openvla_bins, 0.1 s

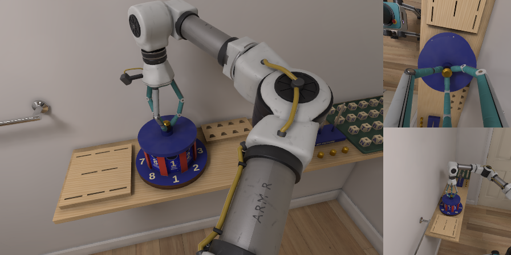R -77 -10 694, 6 77 63, 17 -63 76, 21, tips 0 -18 199, 15 8 199, -14 8 199. Base. Camera 592, -7 -77 -64

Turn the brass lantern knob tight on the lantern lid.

128 128 128 130 162 153 10 128 128 128 128 128 128 128 128 128 128 128 128
